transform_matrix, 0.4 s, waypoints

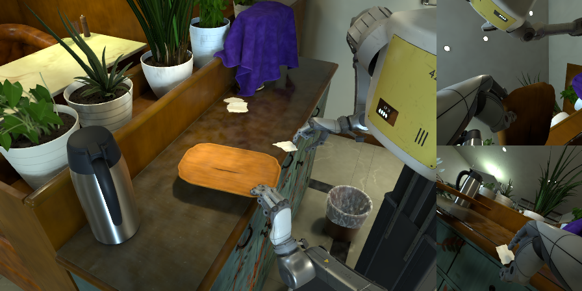R 117 -378 963, 58 -12 -80, 70 -43 57, 27, tips 14 21 134, 16 81 135, 7 47 81, -11 43 72. L 390 -143 1028, 35 -93 12, 18 -6 -98, 1, tips 17 -41 133, 24 -60 135, 5 -56 135, -11 -60 130. Camera 681 456 1703, -22 -76 -61, -96 29 -2
right matrix: 0.412 0.701 0.582 0.117 0.896 -0.426 -0.121 -0.378 0.163 0.572 -0.804 0.963; gripper: 0.027; thumb: 0.014 0.021 0.134; index: 0.016 0.081 0.135; middle: 0.007 0.047 0.081; ring: -0.011 0.043 0.072
left matrix: -0.918 0.183 0.352 0.390 -0.368 -0.060 -0.928 -0.143 -0.149 -0.981 0.123 1.028; gripper: 0.001; thumb: 0.017 -0.041 0.133; index: 0.024 -0.060 0.135; middle: 0.005 -0.056 0.135; ring: -0.011 -0.060 0.130

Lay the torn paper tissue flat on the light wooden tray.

right matrix: 0.354 0.558 0.751 0.119 0.932 -0.279 -0.232 -0.380 0.081 0.782 -0.618 0.955; index: 0.016 0.081 0.136
left matrix: -0.917 0.187 0.352 0.390 -0.370 -0.070 -0.927 -0.143 -0.149 -0.980 0.134 1.029; gripper: 0.000; thumb: 0.012 -0.079 0.112; index: 0.022 -0.044 0.129; middle: 0.005 -0.042 0.127; ring: -0.011 -0.055 0.127
